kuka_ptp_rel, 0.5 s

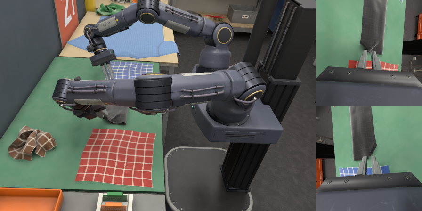R joints -14 76 -53 56 -126 -94 71, 548 -153 800, -38 49 -79, 90 -2 -44, 12. L joints 23 72 42 59 -29 83 -66, 540 122 801, -39 -48 -79, -89 -1 45, 12. Torso joints 475. Base. Camera 384 875 1443, -6 -79 -61, -100 2 7

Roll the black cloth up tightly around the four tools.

R: PTP_REL {A1 -17.47, A2 -4.40, A3 -5.75, A4 22.12, A5 -1.83, A6 20.74, A7 -6.24}
R: GRIP(87.3)
L: PTP_REL {A1 -5.16, A2 -10.09, A3 -5.41, A4 19.61, A5 -10.67, A6 -16.16, A7 11.10}
L: GRIP(88.4)
